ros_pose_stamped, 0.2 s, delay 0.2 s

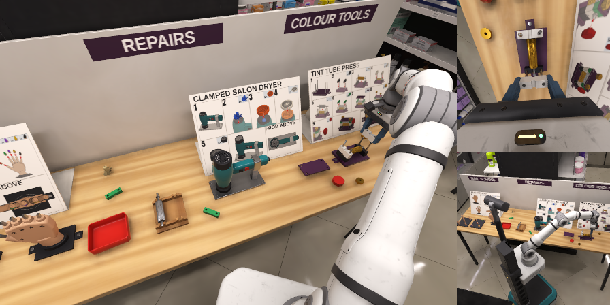R 723 -203 106, -1 0 -100, 82 57 -1, 53. Base. Camera 1 170 669, 65 17 -74, 25 -97 0
pose: {position: {x: 0.7234, y: -0.2026, z: 0.1056}, orientation: {x: -0.465, y: -0.885, z: 0.000, w: 0.005}}
gripper: {position: 0.0527}
base: {forward: 0.0000, left: 0.0000, turn_left: 0.000}

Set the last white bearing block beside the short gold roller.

pose: {position: {x: 0.7240, y: -0.2026, z: 0.0974}, orientation: {x: -0.465, y: -0.885, z: 0.000, w: 0.005}}
gripper: {position: 0.0417}
base: {forward: 0.0002, left: 0.0000, turn_left: 0.000}
